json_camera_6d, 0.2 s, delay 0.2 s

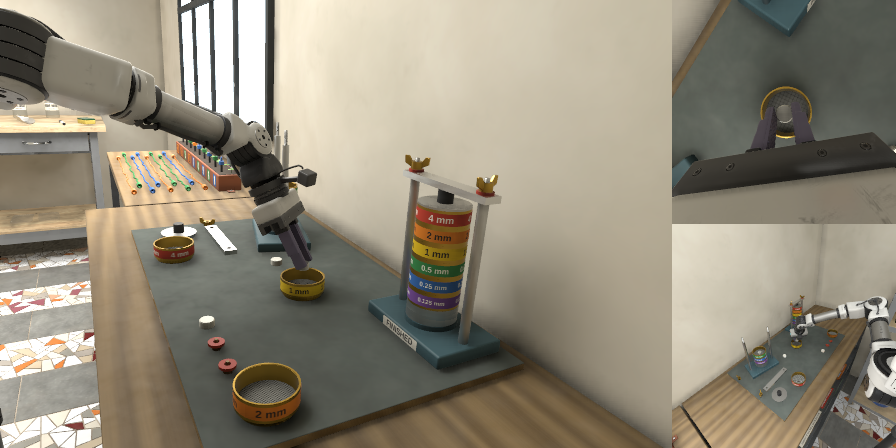R -61 63 859, 41 90 17, -24 29 -93, 22. Base. Camera 1264, 5 -95 -30
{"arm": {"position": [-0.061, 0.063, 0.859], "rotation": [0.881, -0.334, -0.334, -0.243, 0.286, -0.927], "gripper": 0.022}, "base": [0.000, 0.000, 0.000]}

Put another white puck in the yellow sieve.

{"arm": {"position": [-0.062, 0.075, 0.864], "rotation": [0.880, -0.335, -0.335, -0.244, 0.285, -0.927], "gripper": 0.000}, "base": [0.000, 0.000, 0.000]}
